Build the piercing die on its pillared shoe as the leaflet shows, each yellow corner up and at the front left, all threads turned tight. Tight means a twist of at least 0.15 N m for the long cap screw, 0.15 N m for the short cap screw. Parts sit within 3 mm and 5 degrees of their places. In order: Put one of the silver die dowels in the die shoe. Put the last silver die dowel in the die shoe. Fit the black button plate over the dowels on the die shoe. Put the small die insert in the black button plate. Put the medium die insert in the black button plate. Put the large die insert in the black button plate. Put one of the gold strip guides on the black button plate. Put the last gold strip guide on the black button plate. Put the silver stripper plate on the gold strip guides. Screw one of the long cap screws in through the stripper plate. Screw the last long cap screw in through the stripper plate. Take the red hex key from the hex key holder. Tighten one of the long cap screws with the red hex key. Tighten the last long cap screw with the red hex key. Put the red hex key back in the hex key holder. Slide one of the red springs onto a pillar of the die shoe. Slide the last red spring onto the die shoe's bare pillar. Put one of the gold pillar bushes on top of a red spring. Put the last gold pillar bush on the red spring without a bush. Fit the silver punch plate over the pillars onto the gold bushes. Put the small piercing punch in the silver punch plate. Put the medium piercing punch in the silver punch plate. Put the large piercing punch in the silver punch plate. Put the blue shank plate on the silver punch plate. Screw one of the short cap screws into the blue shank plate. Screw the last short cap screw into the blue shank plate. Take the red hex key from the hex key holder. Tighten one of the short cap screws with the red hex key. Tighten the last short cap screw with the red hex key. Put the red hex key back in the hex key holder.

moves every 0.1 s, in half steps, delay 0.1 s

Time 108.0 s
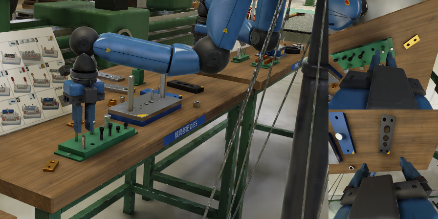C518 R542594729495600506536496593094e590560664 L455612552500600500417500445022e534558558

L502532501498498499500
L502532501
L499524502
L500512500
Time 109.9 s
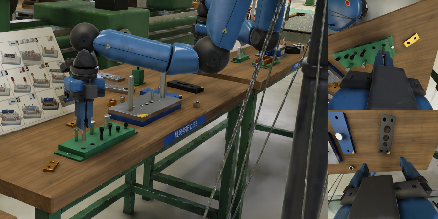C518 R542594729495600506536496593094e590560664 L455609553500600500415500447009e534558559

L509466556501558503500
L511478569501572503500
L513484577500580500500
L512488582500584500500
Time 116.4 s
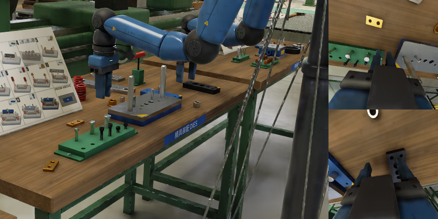C518 R530622740500600500562500578074e580558677 L460607611500600500545500589019e530555575

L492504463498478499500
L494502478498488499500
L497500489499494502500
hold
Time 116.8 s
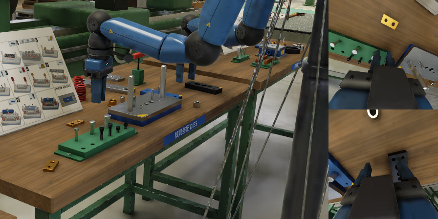C518 R530622740500600500562500578074e580558677 L458608604500600500530500595019e530556572

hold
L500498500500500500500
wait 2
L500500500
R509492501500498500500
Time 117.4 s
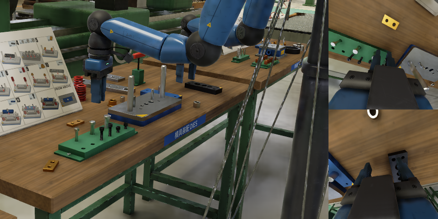C518 R530622740500600500562500578074e580558677 L458608604499600500530500595019e531556571

R525478501
R544468500500496500500
R562468502498492499500
R564482501498492499500
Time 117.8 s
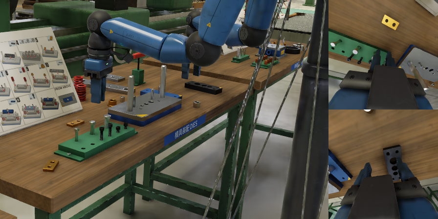C518 R537617740500600500560500580074e582559675 L457608604500600500530500595019e531556571

R557504501500494500500
R541520501501496498500
R525528501
R512526500
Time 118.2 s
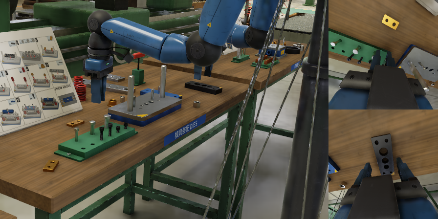C518 R548617741500600500557500582074e587560671 L458608604499600500530500595019e531556571

R503518499
R500510500
hold
hold
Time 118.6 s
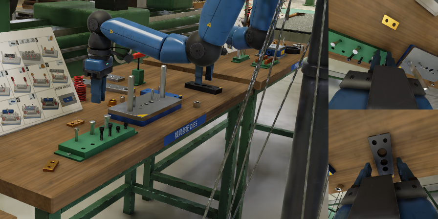C518 R549622741500600500556500583074e587560671 L458608604499600500530500595019e531556571

hold
R502510501
R504522500
R502528501
R502528501
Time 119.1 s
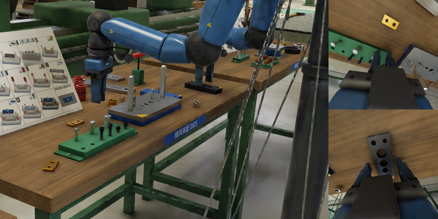C518 R549623741500600500556500583074e587560671 L458608604499600500530500595019e531556571

R500518500
hold
hold
R500500500499500502460
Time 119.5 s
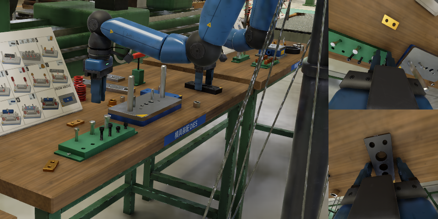C518 R550628741500600500556500583074e587560671 L458608604499600500530500595019e531556571

R500500500499500502460
R502498501500500500460
hold
R501500498500500500460
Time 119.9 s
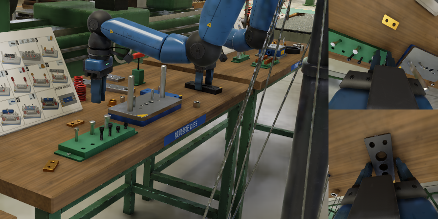C518 R550628741500600500556500583063e587560671 L458608604499600500530500595019e531556571

R500500500500500500490
R500500500500500500490
R500500500500500500490
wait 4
R500488500
R499474497
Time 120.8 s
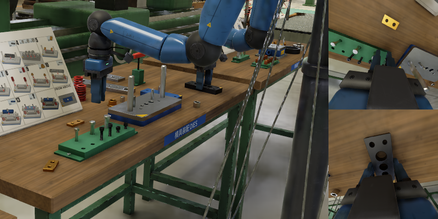C518 R550628741500600500556500583056e587560671 L458608604499600500530500595019e531556571

R495446492502502501500
R489424480503508502500
R479414457505516503500
R468422437505524503500
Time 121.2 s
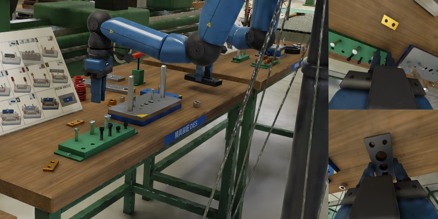C518 R548617738499600501560500580056e588560668 L457608604500600500530501595019e530556571

R461434421505532503500
R454442413504536505500
R450444408503538506500
R449444405502540508500
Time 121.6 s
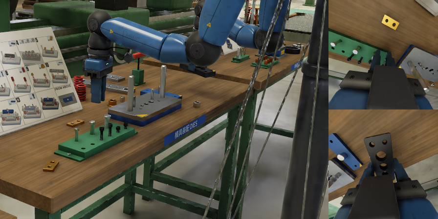C518 R539604720497600505578499562056e593560660 L457608604500600500530500595019e531556571

R450446403499538509500
R449448401498538511500
R447448401498540511500
R447450401496540511500
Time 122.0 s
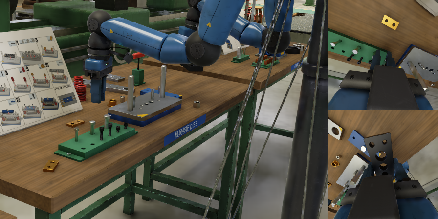C518 R528593699493599507593504536056e598560658 L457608604500600500530500595019e531556571

R442456401496540511500
R440464402494540510500
R437474402491542511500
R434484403490542508500
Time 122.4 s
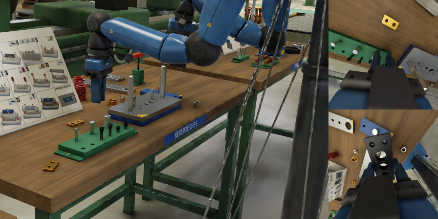C518 R515586678488599507599512505056e595560661 L457608604500600500530500595019e531556571

R434494408491542504500
R434504415490542501500
R442524433490542497500
R450544452489538491500
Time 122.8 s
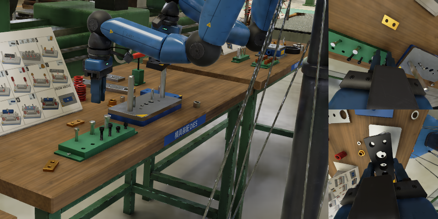C518 R501587659488599504595513472056e583560661 L457608604500600500530500595019e531556571

R464560474491530488500
R477566489494522487500
R488558497496514491500
R495542501499506495500
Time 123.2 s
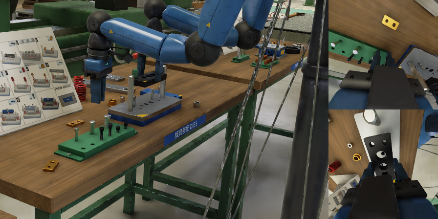C518 R494602654499600500588501452056e574559660 L457608604500600500530500595019e531556571

R499522502
R500506500
R501498498
hold
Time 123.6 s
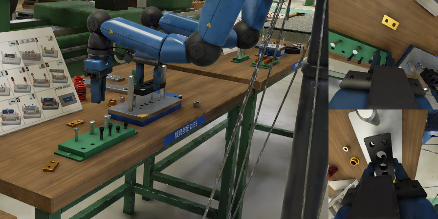C518 R494608654500600500587500451056e573558660 L457608604500600500530500595019e531556571

R500494500
hold
hold
hold
hold
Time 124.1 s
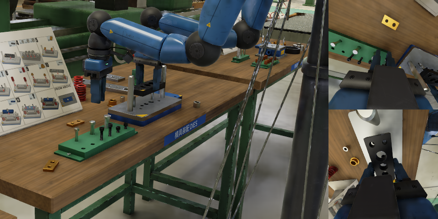C518 R493608654500600500587500451056e573558660 L457608604500600500530500595019e531556571

hold
hold
R503492499
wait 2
R501492498
hold
R501494498
R499498497
R499504497
R501506498499500502500
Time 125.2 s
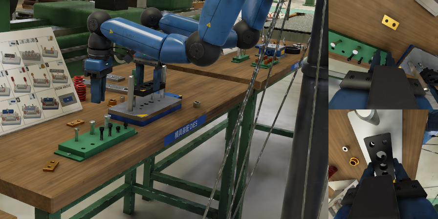C518 R494609654500600500587500451056e573558660 L457608604500600500530500595019e531556571

R503510499
R503516499
R503520499
R501522498
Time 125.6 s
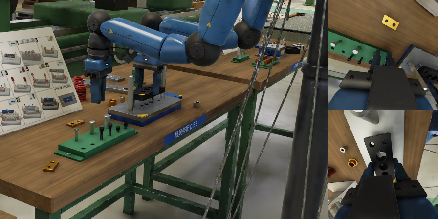C518 R493613653500600499587500451056e574559660 L457608604500600500530500595019e531556571

R500520500
R500516500
R503508499
hold
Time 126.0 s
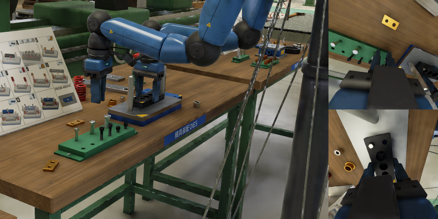C518 R493619653500600499587500451056e574559660 L457608604500600500530500595019e531556571

hold
hold
hold
R501498498500500500510
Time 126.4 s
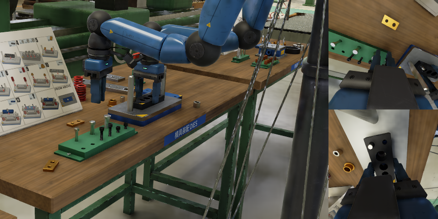C518 R494620653499600500587500451056e574559660 L457608604500600500530500595019e531556571

R501498498500500500509
hold
hold
hold
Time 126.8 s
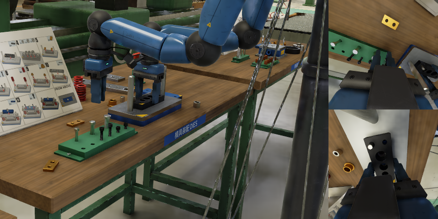C518 R493620653500600500587500451056e573559660 L458608604499600500530500595019e531556571

hold
R502502501
hold
hold
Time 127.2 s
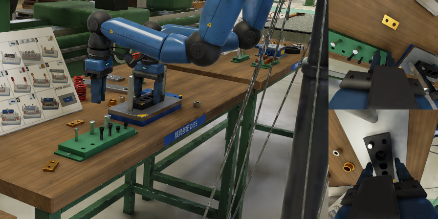C518 R494620653499600500587500451065e574559660 L458608604499600500530500595019e531556571

hold
hold
R500482500
R499466502500500500468
R493458508500502500500
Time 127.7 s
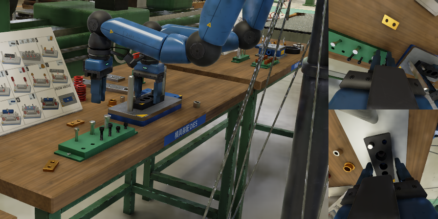C518 R494619653499600500587500451065e574559660 L458608604499600500530500595019e531556571

R484458519500504500500
R467470541500508500500
R448486560501512498500
R435502575501516498500
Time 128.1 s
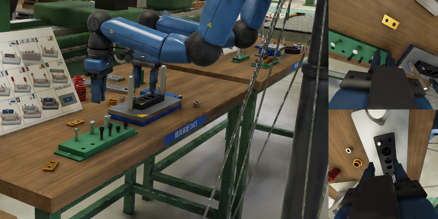C518 R490610658499600499585501448047e570558661 L458608604499600500530500595019e531556571

R429512581500518500500
R437524575500516500500
R451532559502514501500
R469536537502510501500
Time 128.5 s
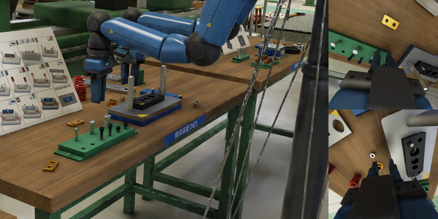C518 R475613675500600499578499438033e554552666 L457608604499600500530500595019e531556571

R483536520
R493526508
R497514501
hold
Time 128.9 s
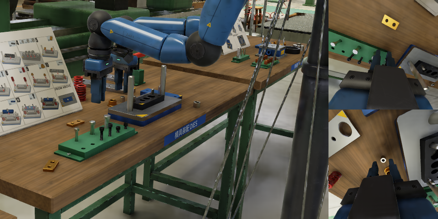C518 R470620681500600500575499434033e548549669 L458608604499600500530500595019e531556571

R501502498
hold
hold
R502512501
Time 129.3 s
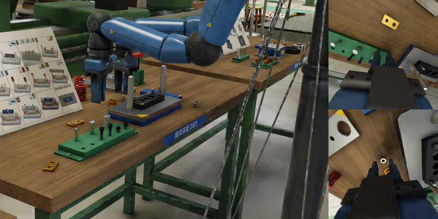C518 R470621680500600500575500434033e548549668 L458608604499600500530500595019e531556571

R503524502
R503524502
R500518500
R500510500
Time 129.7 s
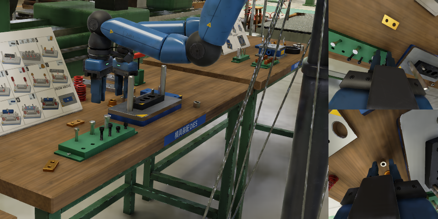C518 R471626681500600500575500434033e548549669 L458608604499600500530500595019e531556571

hold
hold
R501498498500500500467
hold
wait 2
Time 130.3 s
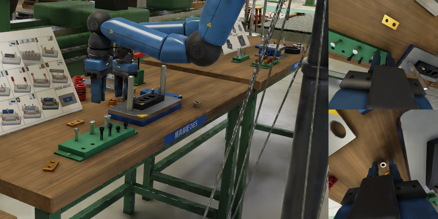C518 R471627680500600500575500434033e547549669 L458608604499600500530500595019e531556571

hold
hold
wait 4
R499500502
hold
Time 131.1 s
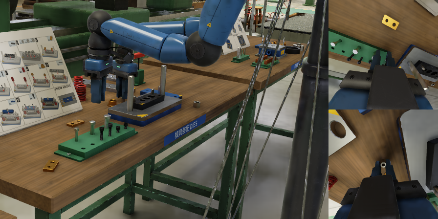C518 R471627680500600500575500434017e547549669 L458608604499600500530500595019e531556571

hold
hold
R500490500
R501474498
R505454491500498500500
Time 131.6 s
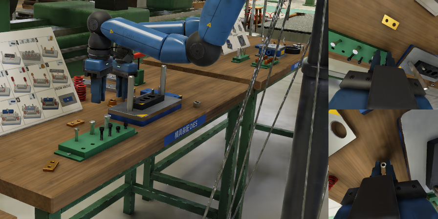C518 R471626681500600500575500434017e547549669 L458608604499600500530500595019e531556571

R514440480500496500500
R523438460500492500500
R535444441500488500500
R545452424500482500500
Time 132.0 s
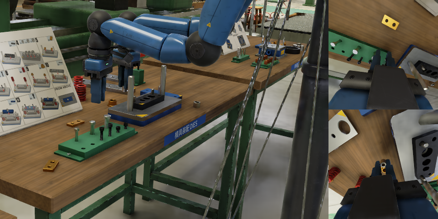C518 R473614676499600500578501437017e553552666 L457608604500600500530500595019e531556571

R550460416499480497500
R548474415499480497500
R544488421498482499500
R537504438500486500500
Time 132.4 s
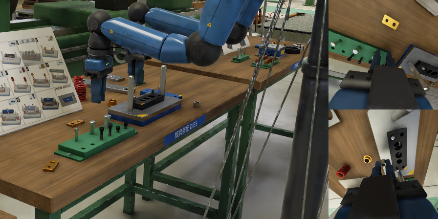C518 R483605659500600500586501448017e563556661 L458608604500600500530500595019e531556571

R527518453500488500500
R517526471
R508526486
R503520495
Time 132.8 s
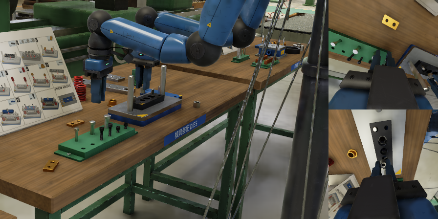C518 R490608648499600500590501456017e569557659 L458608604499600500530500595019e531556571

R501512498
R500504500
R500502500
hold
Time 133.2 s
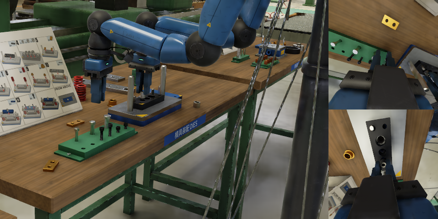C518 R490612647500600500590500456017e569558658 L457608604499600500530500595019e531556571

hold
hold
R500506500
R501514498
R501516498
